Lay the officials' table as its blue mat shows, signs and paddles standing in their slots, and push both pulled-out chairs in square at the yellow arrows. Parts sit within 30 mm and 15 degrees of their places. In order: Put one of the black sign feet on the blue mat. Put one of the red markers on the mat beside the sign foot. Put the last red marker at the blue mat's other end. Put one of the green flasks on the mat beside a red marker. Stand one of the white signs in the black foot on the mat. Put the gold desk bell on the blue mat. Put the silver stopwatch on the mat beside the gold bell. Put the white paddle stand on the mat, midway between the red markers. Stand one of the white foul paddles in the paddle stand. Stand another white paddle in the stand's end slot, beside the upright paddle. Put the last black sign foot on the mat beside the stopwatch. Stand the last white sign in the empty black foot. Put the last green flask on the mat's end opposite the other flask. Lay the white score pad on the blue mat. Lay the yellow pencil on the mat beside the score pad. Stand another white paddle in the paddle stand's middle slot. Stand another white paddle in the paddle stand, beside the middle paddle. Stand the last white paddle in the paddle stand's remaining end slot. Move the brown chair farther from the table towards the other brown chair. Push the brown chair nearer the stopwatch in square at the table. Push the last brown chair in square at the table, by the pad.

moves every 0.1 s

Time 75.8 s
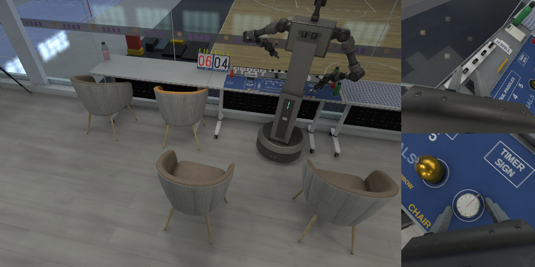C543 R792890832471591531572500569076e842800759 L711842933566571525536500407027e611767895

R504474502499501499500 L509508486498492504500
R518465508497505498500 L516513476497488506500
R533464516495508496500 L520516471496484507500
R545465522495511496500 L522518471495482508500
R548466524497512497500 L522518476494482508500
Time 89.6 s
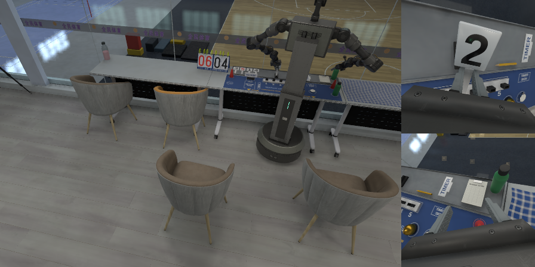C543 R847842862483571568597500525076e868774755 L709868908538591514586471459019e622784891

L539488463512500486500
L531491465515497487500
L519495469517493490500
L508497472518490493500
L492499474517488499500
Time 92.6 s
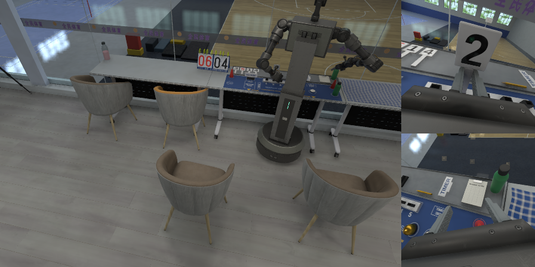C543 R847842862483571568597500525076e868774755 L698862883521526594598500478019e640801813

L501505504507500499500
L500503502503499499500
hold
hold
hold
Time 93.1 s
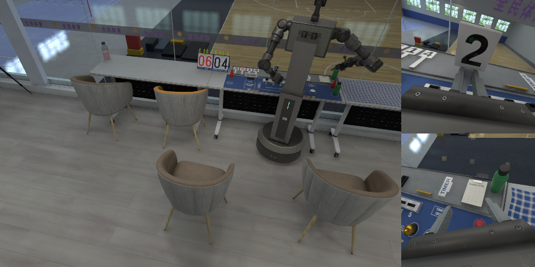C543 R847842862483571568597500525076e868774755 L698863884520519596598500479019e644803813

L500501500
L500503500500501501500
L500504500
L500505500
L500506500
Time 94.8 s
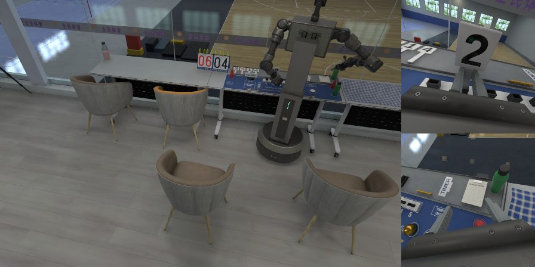C543 R847842862483571568597500525076e868774755 L698870884521519596598501479019e649805813

L500500500500500499523
hold
hold
hold
L498500499
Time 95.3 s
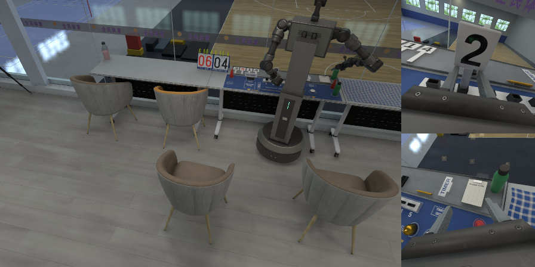C543 R847842862483571568597500525076e868774755 L698870884521519596598500479042e649805813

L491499491498500501500
L479498485494501502500
L463498493488501503500
L452500508483502504503
L449501523481502504500e434471533
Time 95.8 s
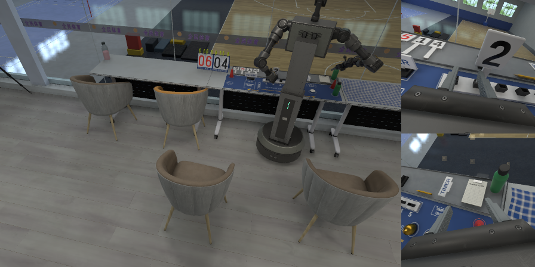C543 R847842862483571569597500525076e868774755 L683870883521536591597501477045e634798814

L452502531479502505500
L457501535479502505500
L463500535479503505500
L466499535479503505500
L469499534479503505500
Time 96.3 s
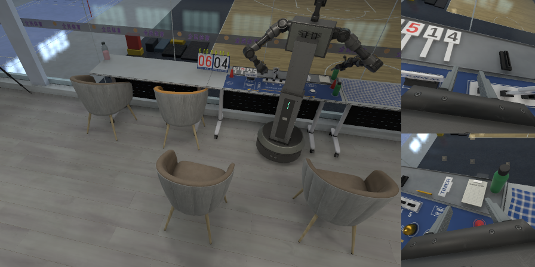C543 R847842862483571568597500525076e868774755 L664870899520567572596500473045e608782838

L471499535479502504500
L471499536479502504500
L471500535479501505500
L471501535479501505500
L471503535479500505500
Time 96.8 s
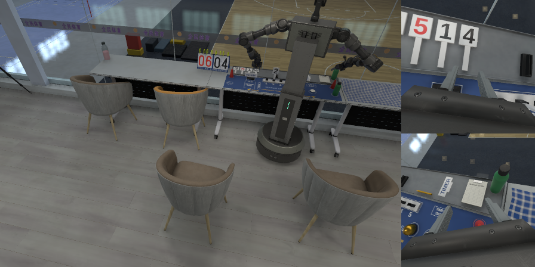C543 R847842862483571568597500525076e868774755 L650870917516588544596498471045e597763870

L471504535478499505500
L473505535478498506500
L476506534478497506500
L481507533478497506500
L486507531479496506500
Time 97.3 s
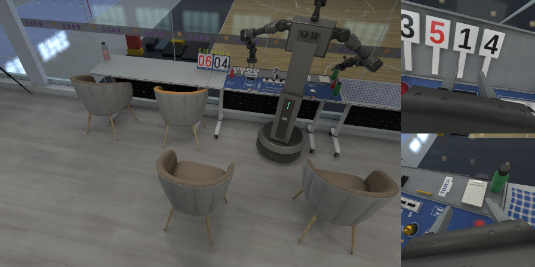C543 R847842862483571568597500525076e868774755 L638873934505599512597499475045e603761888

L493506526482497506500
L498505518486498504500
L501503510491499502500
L501502504
hold
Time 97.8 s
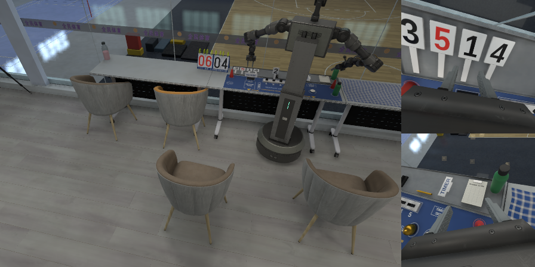C543 R847842862483571568597500525076e868774755 L636874940499600495598500478045e615769898

hold
hold
hold
hold
hold
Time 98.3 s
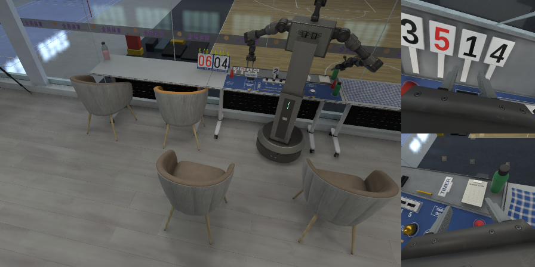C543 R847842862483571568597500525076e868774755 L636874940499600495598500478045e615770899

L500504498495500501500
L500509497491500503500
L500524496489500503500
L500537497491500503500
L500540497
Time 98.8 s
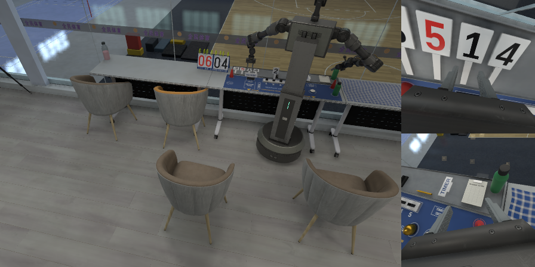C543 R847842862483571568597500525076e868774755 L636885939496598482598500478045e626777904

L500532499498500501500
L499518499
L500507500
hold
hold
hold
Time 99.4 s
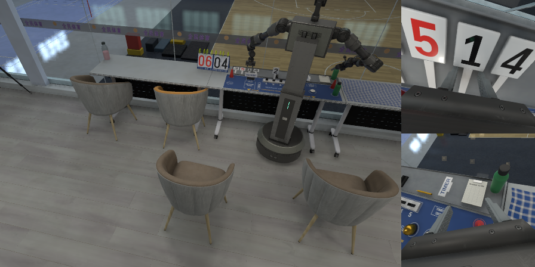C543 R847842862483571568597500525076e868774755 L636891939496598481598500478045e635782907

L500501500500500500463
hold
hold
hold
hold
hold
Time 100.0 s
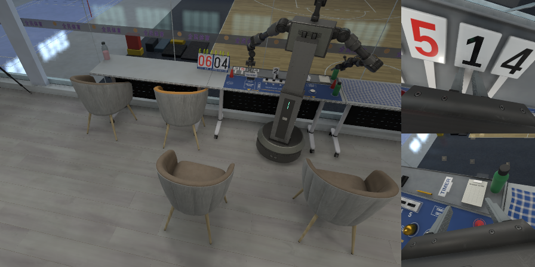C543 R847842862483571568597500525076e868774755 L636891939496598481598500478019e635782907

hold
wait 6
L499497501504500500500
L500491502508500499500
L500484503513500497500
L502478502517500495500
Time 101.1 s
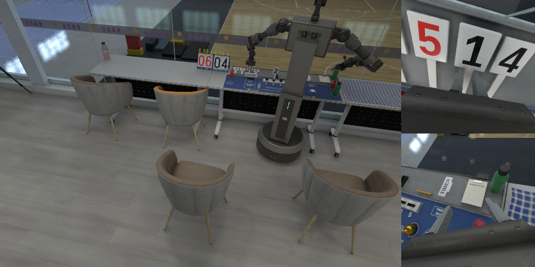C543 R847842862483571568597500525076e868774755 L636888940497599490598501478019e625779901

L507475495519500495500
L515473486519500495500
L522472477519500495500e459465472
L525470471519501495500e465464475
L528469467518501495500
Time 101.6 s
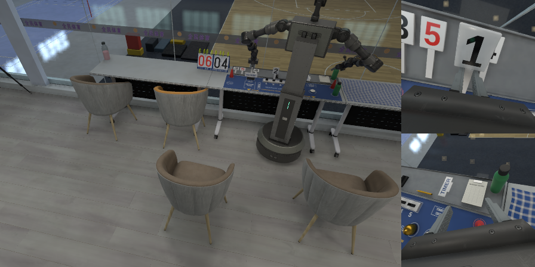C543 R847842862483571568597500525076e868774755 L643875932504598521598501478019e604765887

L528468465517500495500
L528468464
L525469464
L521475470499500500500
L515483477497500501500
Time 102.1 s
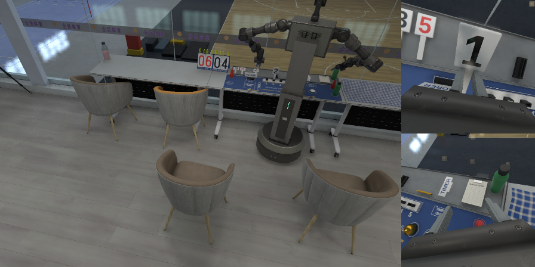C543 R847842862483571568597500525076e868774755 L656860915508593535598500478019e597755881

L509491486497500501500
L504496493
hold
hold
hold
B500500501
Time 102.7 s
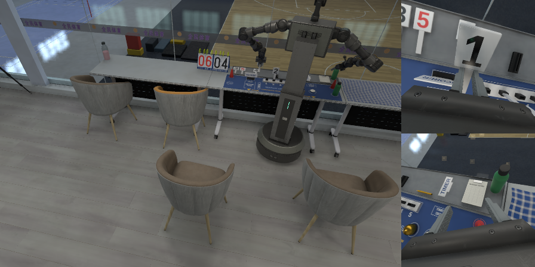C543 R847842862483571568597500525076e868774755 L658858912507594533598500478019e597754882

B500500508
B500500520
R499500501 B500500536
R499500501500499500500 L499500499 B501500550
B501500561
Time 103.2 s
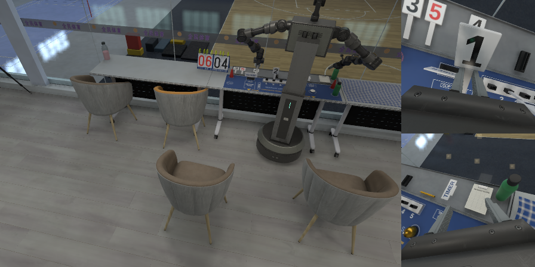C543 R841842873476571567594500534076e872774768 L648858904504594533599500487019e591754869

R499500501 B500500569
L499500500 B500500575
R499499500 L499500499 B501500577
B501500574
B500500568
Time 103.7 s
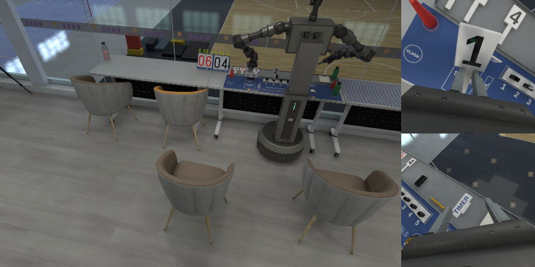C543 R821842898461571559583500556076e876775807 L626858882496594533599500511019e578754831

B500500560
R501500499 B501500550
L501499500 B501500536
B500500521
R501501499
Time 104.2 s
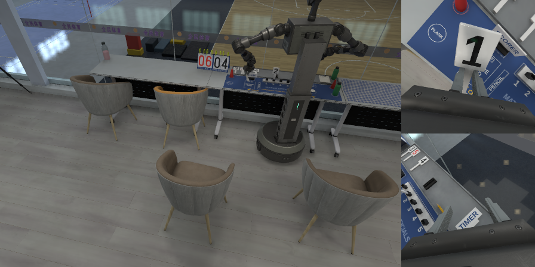C543 R802842914451571550571500570076e873774831 L613858862490594532596500530019e576754806

R502500499 L501500501
hold
hold
hold
L511500502502503499500
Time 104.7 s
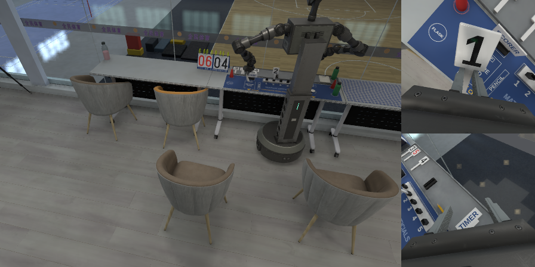C543 R802842913450571550571500570076e874774831 L614858862490594532595500530019e576755806

L524500505504506497500
L541499508506510496500
L550498511508512495500
L556498513509514495500
L557499514511514496500
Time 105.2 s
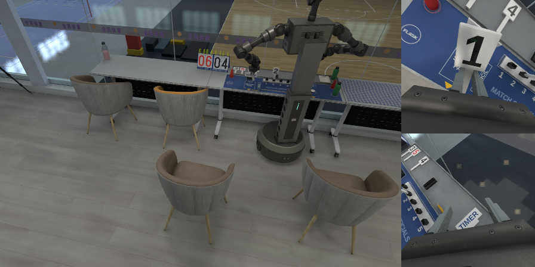C543 R802842913450571550571500570076e874774831 L633858866502591542599492513019e582766800

L556498516512513498500
L555499516512512499500
L555500517513512500500
L554503518514511502500
L552509518514510504500
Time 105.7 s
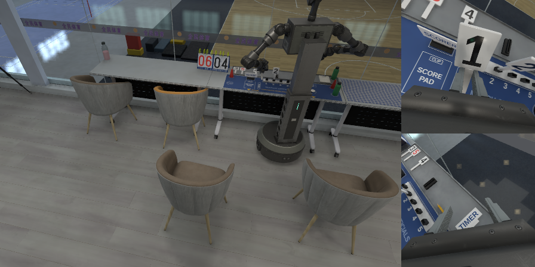C543 R802842913450571550571500570076e874774831 L660858874514580558599490490019e602788790

L549513518513509505500
L539513515511507505500
L528510511508504504500
L516506506505502503500
L507503503
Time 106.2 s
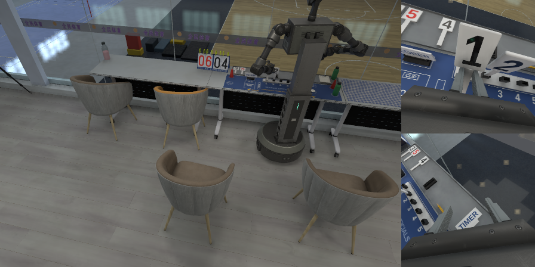C543 R802842913450571550571500570076e874774831 L677863880515571569598499480019e623802786

hold
hold
L500500499
hold
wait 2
L500499502505501499500
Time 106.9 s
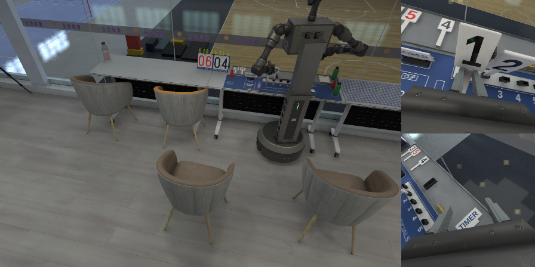C543 R802842913450571550571500570076e874774831 L678863881514571569598500479019e624802786

L501499505510501498500
L501499507515500497500e500499498
L501498508518500496500e502500498
L501497508520500495500
L501497508521501495500
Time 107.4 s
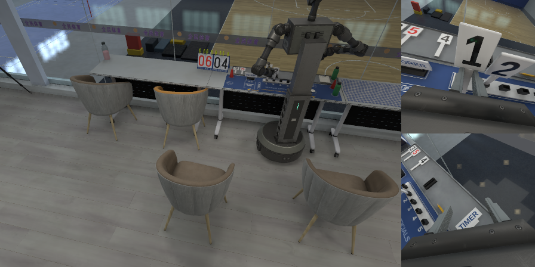C543 R802842913450571550571500570076e874774831 L678863884518551584598500479019e625802785

L501496508521500496500
L501497508520500496500
L501501506517500496500
L501504505513500497500
L501505503508500498500
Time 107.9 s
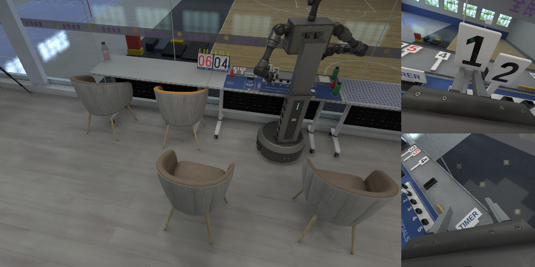C543 R802842913450571550571500570076e874774831 L679862887521522595598500478019e631805786

L500503502
L499501501501500500500
hold
hold
L500501500
L500503500
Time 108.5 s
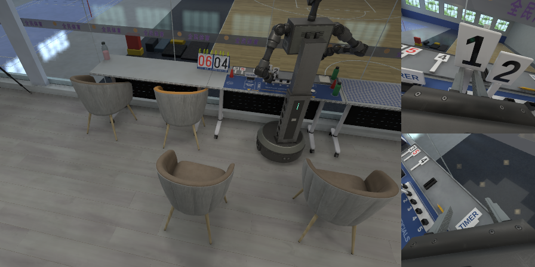C543 R802842913450571550571500570076e874774831 L679863888521519596598500478019e633806787

L500505500
L500506500
L500507500
L500506499
L499506499
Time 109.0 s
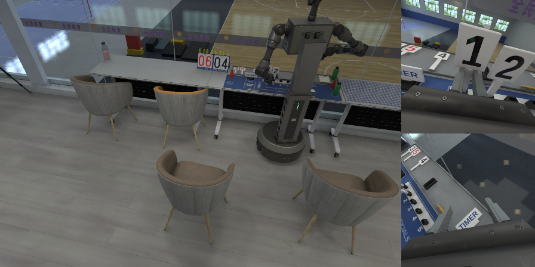C543 R802842913450571550571500570076e874774831 L679866888521519596598500478019e634807788

L500506500
L500507500
L500506500
L500506500
L500506500
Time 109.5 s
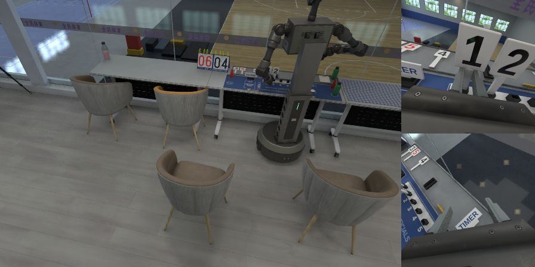C543 R802842913450571550571500570076e874774831 L679869888521519596598500478019e636808789

L500505500
hold
hold
hold
L500500500500500500500
hold
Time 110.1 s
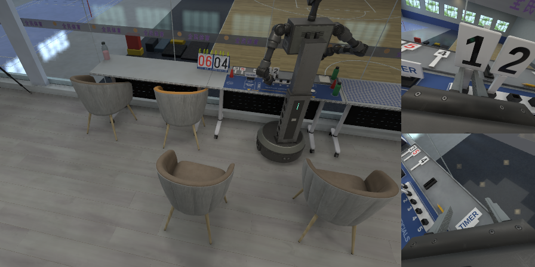C543 R802842913450571550571500570076e874774831 L679870888521518596598500478019e637808789

hold
hold
L500500500500500500523
hold
hold
hold
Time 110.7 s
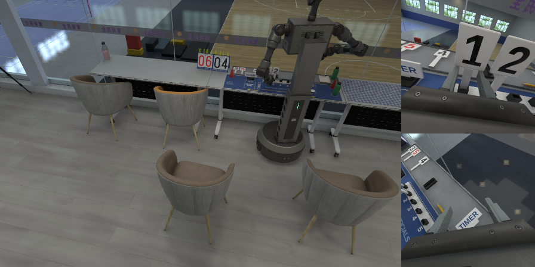C543 R802842913450571550571500570076e874774831 L679870888521518596598500478042e637808789

R495501500501499501526 L498500495
R483504501502497503500 L495500483499500500500
R467509501504494505500 L492494472498500500500
R452512502506492506500 L487482468497502501500
R443515502506490506500 L484468476495504502500
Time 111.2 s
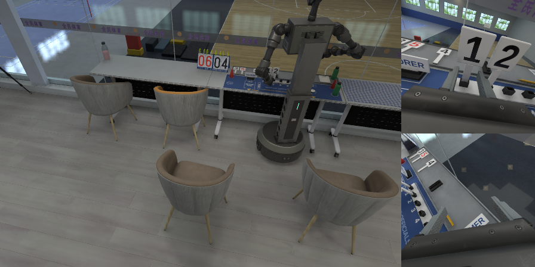C543 R791845914443565550566500575102e868782831 L676867879522521595597500478042e632804782

R439517502504489504500 L483456495493506502500
R440518502501489501500 L484450513491507502500
R441519502499489498500 L483450524490509503500
R441519502497489496500 L482457527488511504500
R442519500497489495500 L480471529487512505500
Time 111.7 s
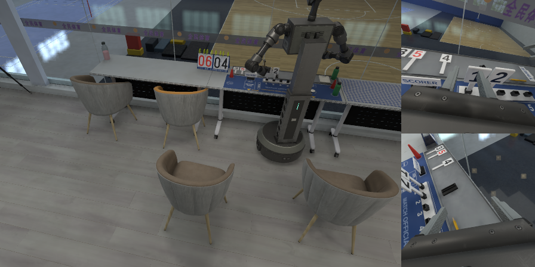C543 R762854915434564539551500586102e849798842 L668845884532537587594500465042e605789785

R442519500496490493500 L477484531486513506500
R442521500496489491500 L474495532485513508500
R443520501495489489500 L473501533485513508500
R446521500494489486500 L473504533485513509500
R449520500494490484500 L474504530486513508500
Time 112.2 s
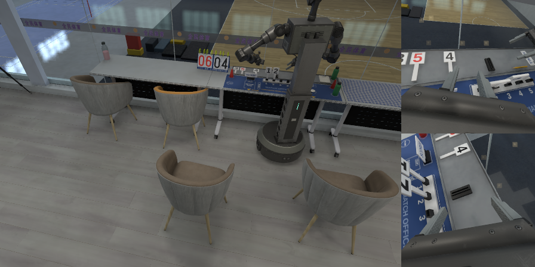C543 R736863915437574524536500593102e825805860 L657841897542558570585501448042e585774810

R454518500494491482500 L479502524489511507500
R461515499495492483500 L485502516492507505500
R471510499496494485500 L492501508495504503500
R480507499497496489500 L497500503
R490503500
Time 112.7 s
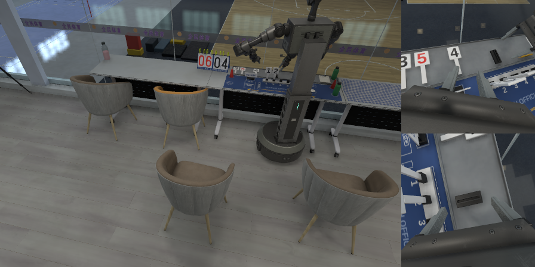C543 R716871915458590510522500597102e799802875 L649843907544571554577500437042e582769822

R497502499499499498500
hold
R500500500
hold
hold
